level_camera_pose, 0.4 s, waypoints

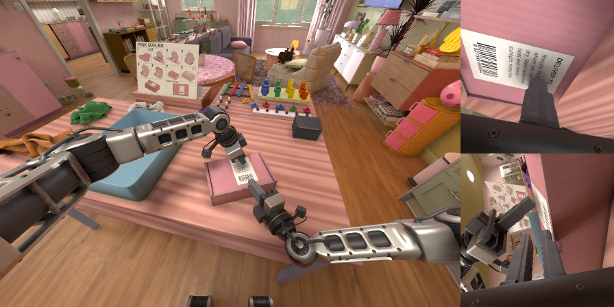R 71 425 278, -41 14 90, 5 99 -13, 13. L 46 426 388, 41 91 10, -25 1 97, 0. Base. Head 0 45. Camera 1317, 0 71 71, 100 0 0
R518606320459514590505599487013 L511607347541591510475501597000 B500500500 E500500

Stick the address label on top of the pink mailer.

R528597315459514590505599488047 L514609338541591510475500597000
